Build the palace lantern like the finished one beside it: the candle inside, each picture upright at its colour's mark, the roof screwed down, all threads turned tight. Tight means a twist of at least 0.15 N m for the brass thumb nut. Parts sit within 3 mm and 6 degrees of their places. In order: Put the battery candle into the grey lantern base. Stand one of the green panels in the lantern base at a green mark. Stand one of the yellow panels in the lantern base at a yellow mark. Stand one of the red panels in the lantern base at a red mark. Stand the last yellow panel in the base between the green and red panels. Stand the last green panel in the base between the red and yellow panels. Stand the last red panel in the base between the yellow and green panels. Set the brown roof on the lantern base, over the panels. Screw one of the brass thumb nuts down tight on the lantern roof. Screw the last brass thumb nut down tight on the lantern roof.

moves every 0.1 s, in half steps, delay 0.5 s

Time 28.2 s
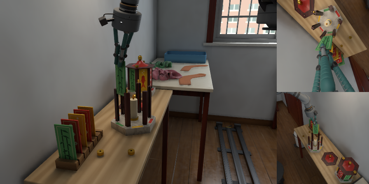C518 R479543460479595522593527474010e535443416

R500556500
R500534500502500500508
R500516500
hold
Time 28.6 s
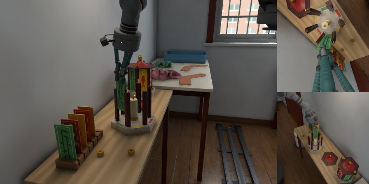C518 R479561460479595522593526473010e530453419

hold
hold
R502474500
R497446496500496500500
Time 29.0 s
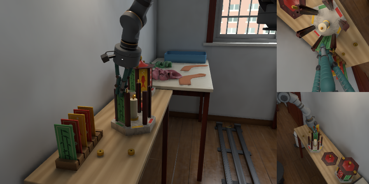C518 R479571460480595523593526474015e528459420

R479434483498484500500
R461442465498472498500
R441464452498466498500
R427486440498464498511
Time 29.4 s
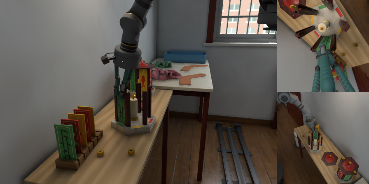C518 R479570460479595523593526474019e528457419

R422496436500462500500
R422498436500462500500
R427506440500464502500
R432520445501464504500
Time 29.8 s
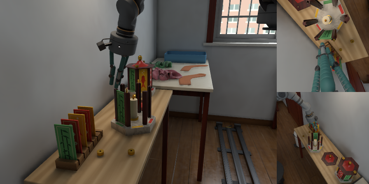C518 R471558453476595518596526491019e529451416

R454534464501472504500
R480540485500484502500
R496528499498494502500
R500510502498498502500
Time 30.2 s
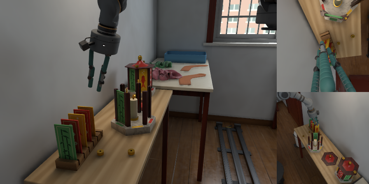C518 R454558439473596511595525518030e522458412

hold
hold
R497518496
R497538492500498502500
